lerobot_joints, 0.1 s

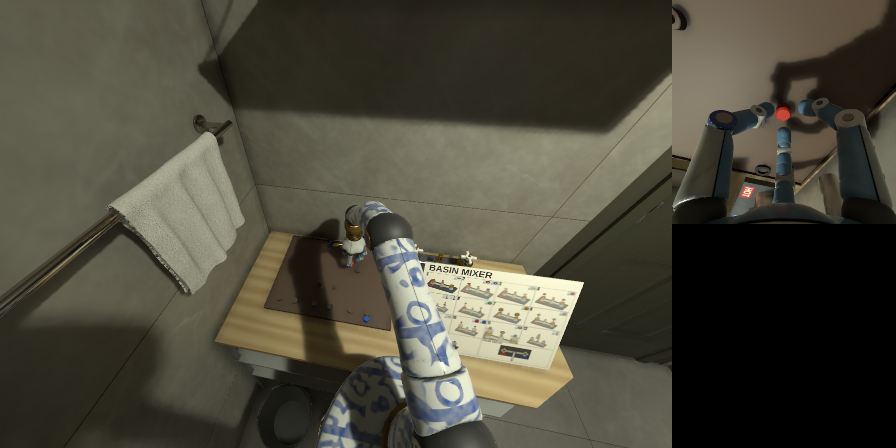R joints -22 65 -3 67 4 49 26, 607 204 34, -1 0 -100, 99 -14 -1, 32, tips 0 -21 147, 24 14 147, -20 12 147. Torso joints 526. Base. Camera 20 166 833, 70 13 -71, 18 -98 0
{"j1.pos": -21.7, "j2.pos": 65.2, "j3.pos": -2.7, "j4.pos": 66.7, "j5.pos": 3.8, "j6.pos": 48.7, "j7.pos": 26.3, "grip.pos": 23, "thumb_x.pos": 0.0, "thumb_y.pos": -21.4, "thumb_z.pos": 147.0, "index_x.pos": 23.9, "index_y.pos": 13.6, "index_z.pos": 146.7, "middle_x.pos": -20.2, "middle_y.pos": 12.1, "middle_z.pos": 147.3, "t1.pos": 525.6, "forward.pos": 0.0, "left.pos": 0.0, "turn_left.pos": 0.0}

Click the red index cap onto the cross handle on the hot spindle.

{"j1.pos": -21.7, "j2.pos": 66.1, "j3.pos": -2.7, "j4.pos": 66.3, "j5.pos": 3.8, "j6.pos": 48.1, "j7.pos": 26.2, "grip.pos": 15, "thumb_x.pos": 0.0, "thumb_y.pos": -15.4, "thumb_z.pos": 147.0, "index_x.pos": 19.0, "index_y.pos": 10.7, "index_z.pos": 146.7, "middle_x.pos": -14.2, "middle_y.pos": 8.1, "middle_z.pos": 146.8, "t1.pos": 525.6, "forward.pos": 0.0, "left.pos": 0.0, "turn_left.pos": 0.0}
